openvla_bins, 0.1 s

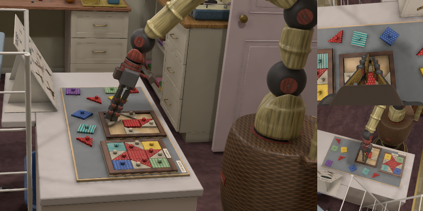R -161 29 1814, -39 87 30, -21 -40 89, 8. Camera 795, 8 -92 -39

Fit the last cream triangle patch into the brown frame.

128 128 128 128 128 128 42
